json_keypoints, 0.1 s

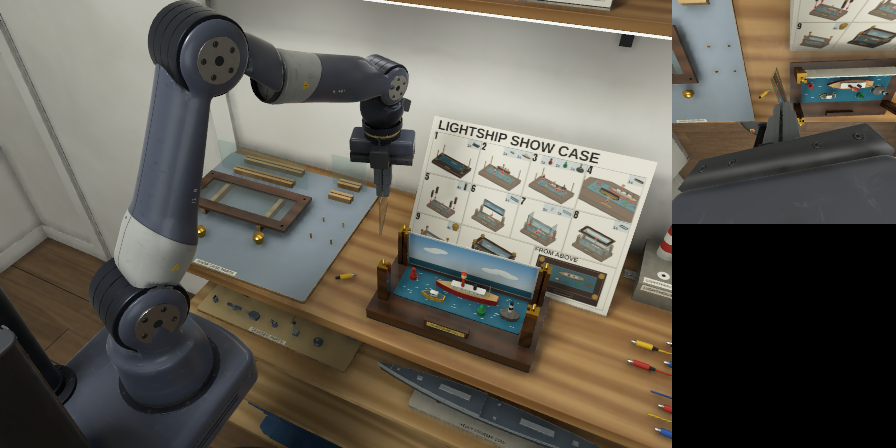R 506 -178 222, 0 0 -100, 28 -96 0, 2. Base. Camera -258 -539 877, 64 40 -66, 48 -88 -6
{"arm": {"points": [505.9, -177.4, 342.2, 503.3, -167.1, 222.1, 509.6, -188.1, 222.2]}, "base": [0.0, 0.0, 0.000]}

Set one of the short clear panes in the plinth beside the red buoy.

{"arm": {"points": [481.0, -205.4, 351.0, 480.2, -195.9, 230.9, 482.2, -216.0, 231.0]}}
